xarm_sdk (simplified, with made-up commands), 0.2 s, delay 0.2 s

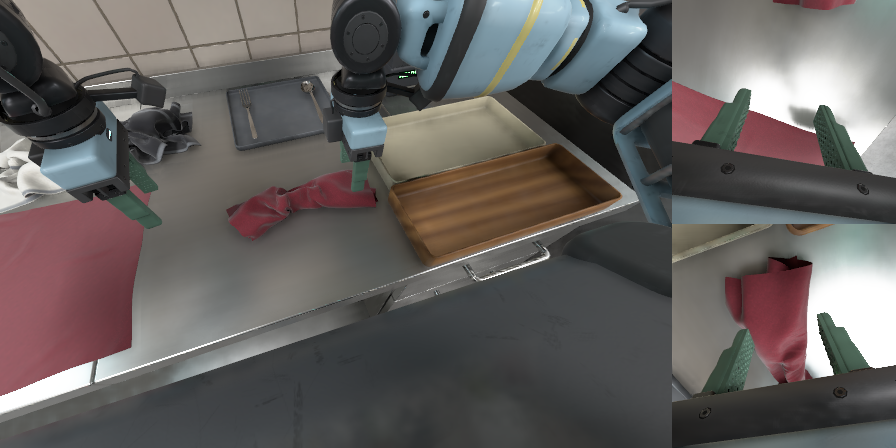R 480 -139 79, 1 1 -100, -100 5 -1, 61. L 480 175 108, 0 0 -100, -99 -15 0, 60. Base. Head -17 57. Camera 191 -21 388, 52 -16 -84, -29 -96 0
right.set_servo_cartesian([480.2, -139.0, 79.0, -179.6, 0.3, -92.6])
right.set_gripper_position(470)
left.set_servo_cartesian([480.0, 175.2, 107.7, -179.8, 0.0, -81.7])
left.set_gripper_position(467)
base.move(0.0, 0.0, 0.0)
head.move(-17.2, 57.3)

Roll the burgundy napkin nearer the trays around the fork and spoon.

right.set_servo_cartesian([472.6, -143.8, 72.7, -179.6, 0.3, -94.8])
left.set_servo_cartesian([474.0, 121.9, 92.8, -180.1, -0.1, -77.5])
left.set_gripper_position(466)
base.move(0.1, 0.1, 0.0)
